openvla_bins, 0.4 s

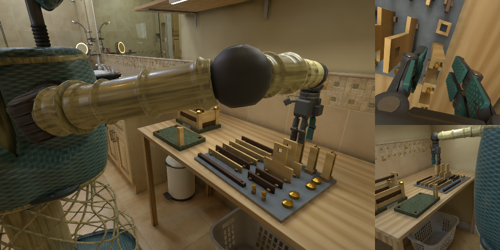R 441 41 810, 3 93 36, 84 -22 50, 44. Base. Camera 491, -3 -93 -36

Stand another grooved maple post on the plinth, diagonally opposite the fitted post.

129 148 136 127 127 128 100 128 128 128
